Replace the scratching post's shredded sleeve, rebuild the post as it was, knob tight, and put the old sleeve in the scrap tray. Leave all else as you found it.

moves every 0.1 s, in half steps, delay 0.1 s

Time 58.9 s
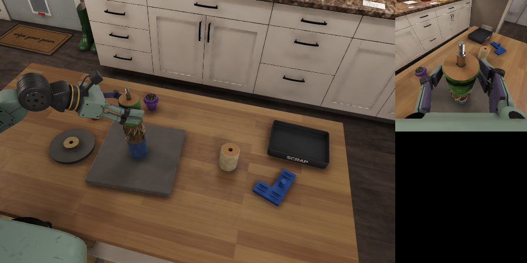C548 R458642403579550536542500409074e340645334

R500500500502500500478
hold
R500500500500500500500
R500500500
hold
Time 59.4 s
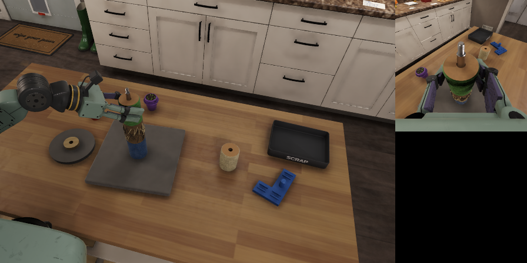C548 R458642403579550536542500409058e340645334

hold
hold
hold
R500476500
R500448500
R500416500
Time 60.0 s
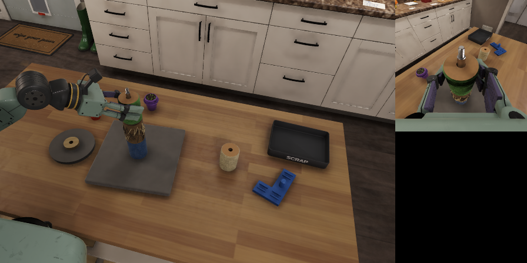C548 R458641403579550536542500409057e340644334

R500396500
R500384500
R502388500
R498400508500498498500
R491424519500494498500
